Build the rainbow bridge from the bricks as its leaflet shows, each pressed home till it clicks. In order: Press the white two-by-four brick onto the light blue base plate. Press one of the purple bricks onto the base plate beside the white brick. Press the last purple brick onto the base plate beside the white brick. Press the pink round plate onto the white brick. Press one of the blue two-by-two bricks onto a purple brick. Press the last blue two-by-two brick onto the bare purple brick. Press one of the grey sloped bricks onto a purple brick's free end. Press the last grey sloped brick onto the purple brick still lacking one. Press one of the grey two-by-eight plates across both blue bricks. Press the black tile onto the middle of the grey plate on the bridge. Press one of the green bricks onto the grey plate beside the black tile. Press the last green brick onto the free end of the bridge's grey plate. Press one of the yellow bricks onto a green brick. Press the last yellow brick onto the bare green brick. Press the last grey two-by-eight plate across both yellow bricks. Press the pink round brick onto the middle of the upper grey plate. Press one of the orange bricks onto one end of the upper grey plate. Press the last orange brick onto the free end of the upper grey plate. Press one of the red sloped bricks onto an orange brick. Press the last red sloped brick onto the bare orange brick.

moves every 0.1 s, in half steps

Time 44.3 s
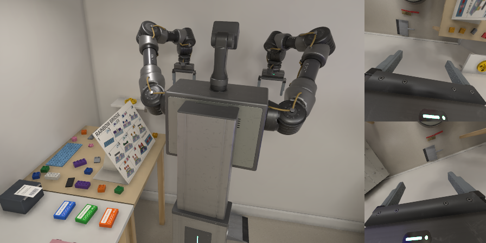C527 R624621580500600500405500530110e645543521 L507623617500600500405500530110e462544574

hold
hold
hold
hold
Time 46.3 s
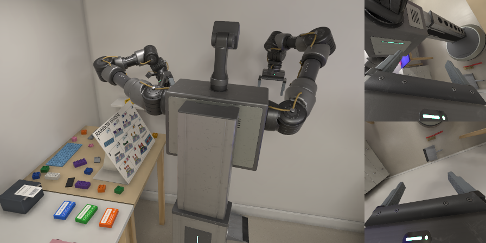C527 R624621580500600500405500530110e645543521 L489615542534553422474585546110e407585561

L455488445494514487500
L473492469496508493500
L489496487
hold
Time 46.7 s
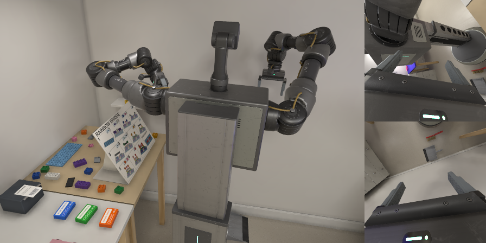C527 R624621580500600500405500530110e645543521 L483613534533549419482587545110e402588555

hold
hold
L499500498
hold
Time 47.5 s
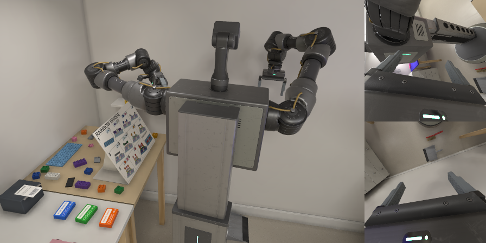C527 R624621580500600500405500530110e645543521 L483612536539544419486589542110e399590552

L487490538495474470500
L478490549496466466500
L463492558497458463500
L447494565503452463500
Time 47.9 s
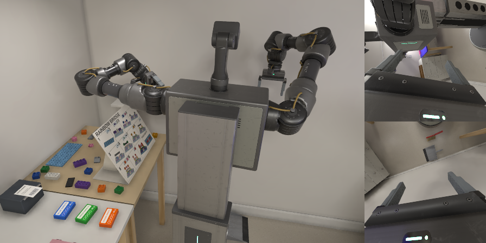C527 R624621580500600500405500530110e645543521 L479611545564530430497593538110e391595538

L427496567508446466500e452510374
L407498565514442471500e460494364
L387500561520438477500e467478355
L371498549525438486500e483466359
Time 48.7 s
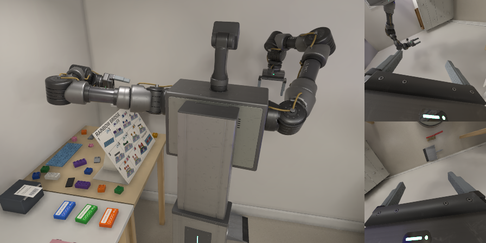C527 R624621580500600500405500530110e645543521 L432609563597522504479578559110e383584486

L368466479528456523500
L387462473524464524500
L406462473520472525500
L425466475517478522500
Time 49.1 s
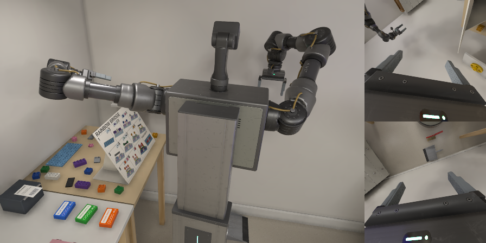C527 R624621580500600500405500530110e645543521 L408601558588534534452562563110e389572470

L445472479512484517500
L466482485507490510500
L486492494
hold
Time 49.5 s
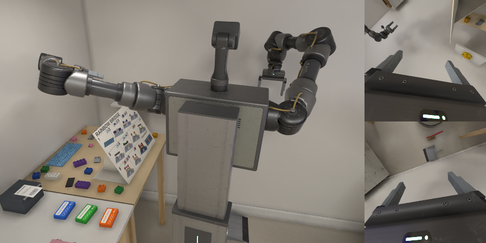C527 R624621580500600500405500530110e645543521 L400597555582539543442553562110e393567466

hold
hold
hold
R502502499 L501500497
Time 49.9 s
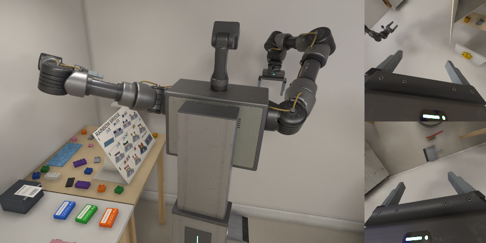C527 R624621580500600500405500530110e645543521 L400597555582539543442554562110e392567466

R500512500e500512500 L501510497e503504497
R500526500e500526500 L500526500e503520497
R500542500e500542500 L500542500e502538499
R500554500e503550501 L501554502e498548501
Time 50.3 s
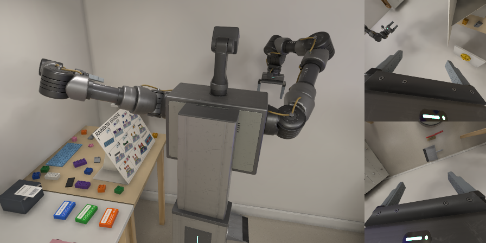C527 R624627580500600500405500530110e645547521 L400603555582539543442554562110e393571465

R500554500e504552501 L500554500e498550501
R500550500e503548501 L500550500e498548501
R500544500e500544500 L500546500e500544500
R500544500e500544500 L502544499e500542500
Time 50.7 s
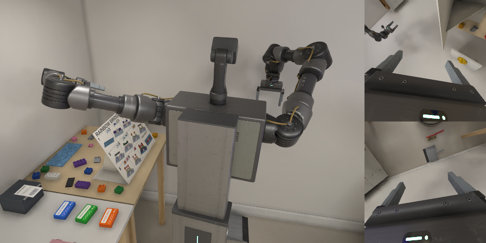C527 R624637580500600500405500530110e646557522 L400614555582539543443554562110e393580466

R500540500e499542498 L502540499e500542500
R500542500e500544500 L500542500e500544500
R502544499e500544500 L500544500e500544500
R500542500e499542498 L500542500e500542500
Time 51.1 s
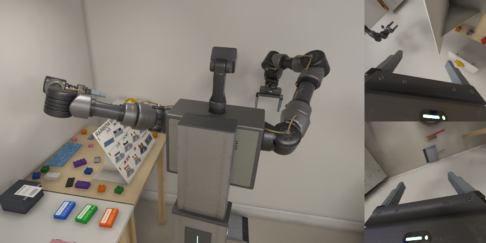C527 R624646580500600500405500530110e646566522 L401622555582539543443554562110e393589466

R500532500e497536497 L500530500e502540499
Re495522497 L499516498e502526499
hold
hold
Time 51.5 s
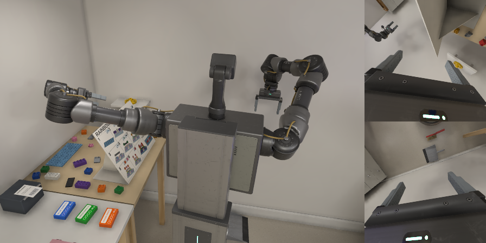C527 R624648580500600500405500530110e645571521 L400625555582539543442554562110e393594465

R501502497
hold
hold
E505500
E522501
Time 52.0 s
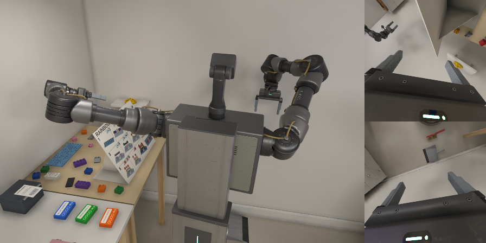C527 R624649580500600500405500530110e645571521 L400625555582539543443554562110e393594465

E550501
E582502
E611502
E635503
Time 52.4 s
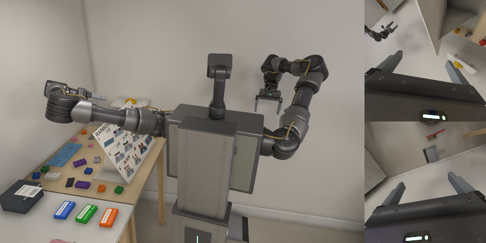C527 R624649580500600500405500530110e645571521 L400625555582539543443554562110e393594465

E651504
E658504
E656504
E645503
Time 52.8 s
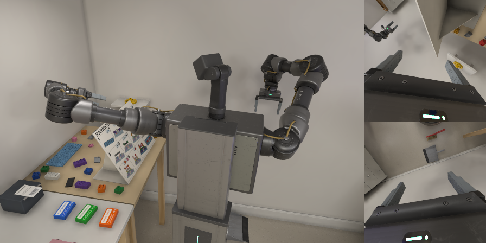C527 R624649580500600500405500530110e645571521 L400625555582539543443554562110e393594465

E626503
E598502
E565502
hold
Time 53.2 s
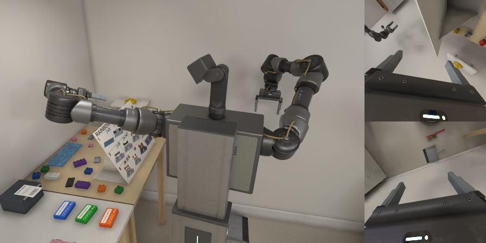C527 R624649580500600500405500530110e645571521 L400625555582539543443554562110e393594465

hold
hold
hold
hold
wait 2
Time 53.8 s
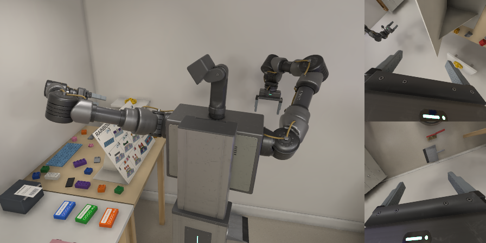C527 R624649580500600500405500530110e645571521 L400625555582539543443554562110e393594465

L489514489496498506469
L476532478492496512500
L459550465486494519500
L449564454482492525500
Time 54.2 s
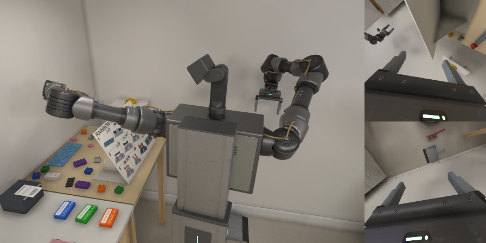C527 R624649580500600500405500530110e645571521 L396631552578546542438552558086e395588466

L438578445477490529500
L432584441474490532500
L427588439473488533500
L426588437473488535500
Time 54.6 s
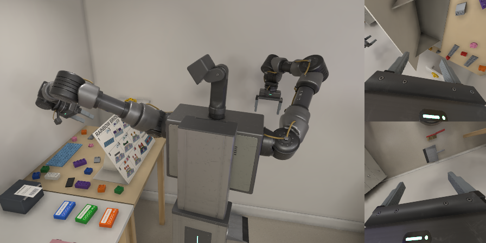C527 R624649580500600500405500530110e645571521 L383647540563567538424547545079e400576473

L426588435475488534500
L425588434475488534500
L426586435473488533500
L426586435473488533500
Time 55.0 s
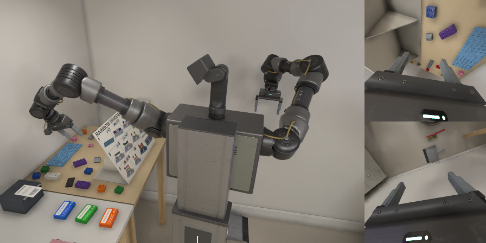C527 R624649580500600500405500530110e645571521 L369664528544585530412535531079e400573480

L426586435473488535500
L426586435473488535500
L428586435473488535500e481522534
L429584438474488532500
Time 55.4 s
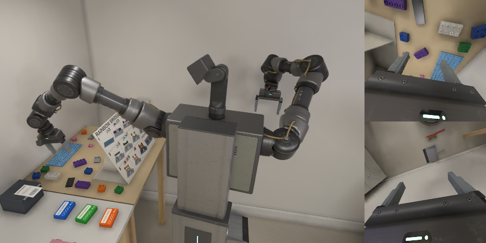C527 R624649580500600500405500530110e645571521 L354681515521597516403518519079e396577485

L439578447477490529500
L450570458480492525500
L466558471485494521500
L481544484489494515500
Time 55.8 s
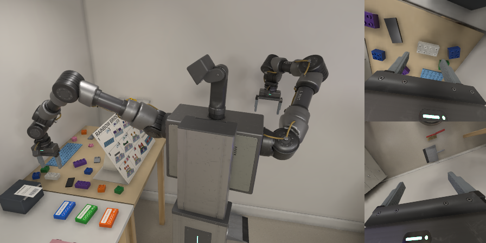C527 R624649580500600500405500530110e645571521 L344694505504600503401503512079e392583490

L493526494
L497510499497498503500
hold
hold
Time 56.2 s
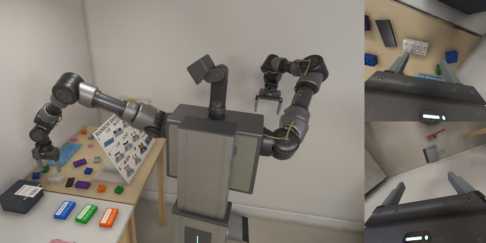C527 R624649580500600500405500530110e645571521 L342698505500600500401500510079e391585491

hold
L514500492500500500497
L528502484500498500500
L536508477
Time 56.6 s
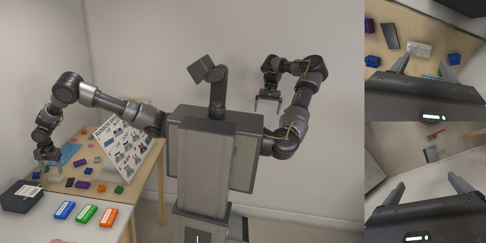C527 R624649580500600500405500530110e645571521 L346698503500600500400500509076e392583489

L532514478500496500500
L521528487
L509538496
L502536499
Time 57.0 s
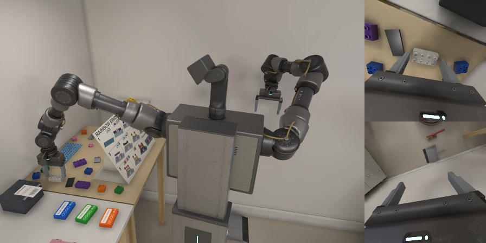C527 R624649580500600500405500530110e645571521 L349704500500600500400500508076e392585487

L500524500
hold
hold
hold
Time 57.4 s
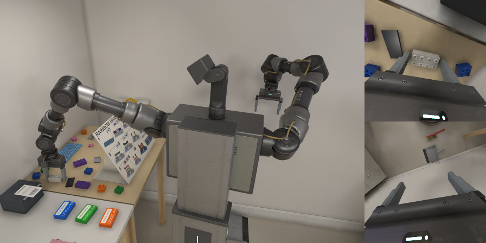C527 R624649580500600500405500530110e645571521 L349706500500600500400500508076e391587487

hold
hold
L500500500500500500460
L500500500500500500460
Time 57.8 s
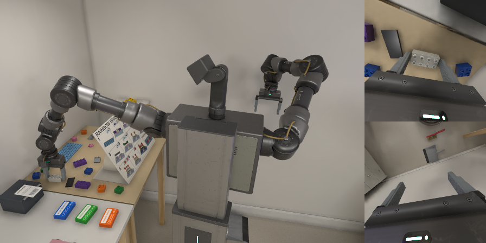C527 R624649580500600500405500530110e645571521 L349706500500600500400500508066e391587487

L500500500500500500460
L500500500500500500490
L500488500500500500490
L500466500500500500490
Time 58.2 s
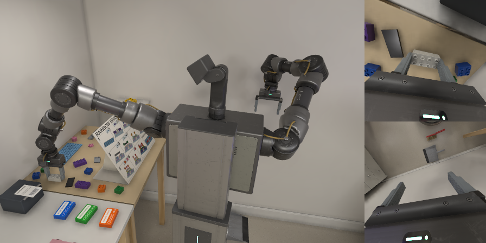C527 R624649580500600500405500530110e645571521 L349705500500600500400500508062e391587487

L497450514
L493444540502502499500
L485456573502504499500
L477476602500504500500
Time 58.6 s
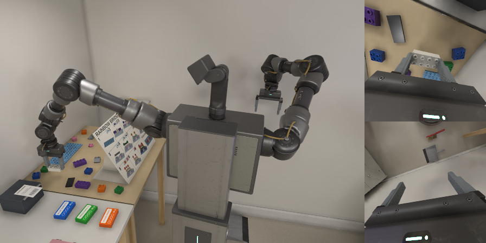C527 R625649580500600500405500530110e645571521 L347695510500600500400500510062e393581490

L472494622500504500500
L472502626500504500500
L474504625
L473506624501504502500
